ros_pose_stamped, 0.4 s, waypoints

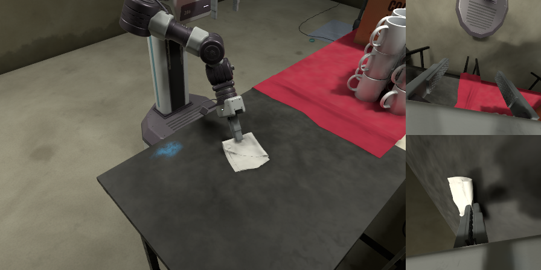R 702 -326 757, 64 -19 -75, -72 21 -66, 3. L 309 -15 970, 0 0 -100, 0 100 0, 104. Camera 1112 -846 1407, -54 48 -69, 67 75 0
right_pose: {position: {x: 0.7017, y: -0.3265, z: 0.7567}, orientation: {x: -0.559, y: 0.749, z: -0.286, w: 0.211}}
right_gripper: {position: 0.0028}
left_pose: {position: {x: 0.3091, y: -0.0148, z: 0.9702}, orientation: {x: 0.000, y: -1.000, z: -0.001, w: 0.001}}
left_gripper: {position: 0.1040}

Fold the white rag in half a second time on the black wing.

right_pose: {position: {x: 0.6884, y: -0.3226, z: 0.7475}, orientation: {x: -0.562, y: 0.752, z: -0.277, w: 0.205}}
right_gripper: {position: 0.0000}
left_pose: {position: {x: 0.3092, y: -0.0149, z: 0.9701}, orientation: {x: 0.000, y: -1.000, z: 0.000, w: 0.000}}
